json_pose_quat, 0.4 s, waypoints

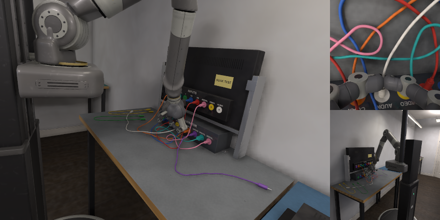R 543 102 44, 31 24 -92, -24 96 17, 0, tips 0 -13 159, 30 102 173, 0 6 161, -30 102 173. Base. Camera 93 -637 391, 43 85 -28, 90 -42 11
{"arm": {"position": [0.543, 0.102, 0.044], "rotation": [0.172, -0.103, 0.974, 0.105], "gripper": 0.000, "thumb": [0.000, -0.013, 0.159], "index": [0.030, 0.102, 0.173], "middle": [0.000, 0.006, 0.161], "ring": [-0.030, 0.102, 0.173]}, "base": [0.000, 0.000, 0.000]}

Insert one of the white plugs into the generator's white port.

{"arm": {"position": [0.541, 0.102, 0.044], "rotation": [0.171, -0.103, 0.974, 0.105], "gripper": 0.016, "thumb": [0.000, -0.020, 0.157], "index": [0.030, 0.125, 0.157], "middle": [0.000, 0.018, 0.160], "ring": [-0.030, 0.125, 0.157]}}
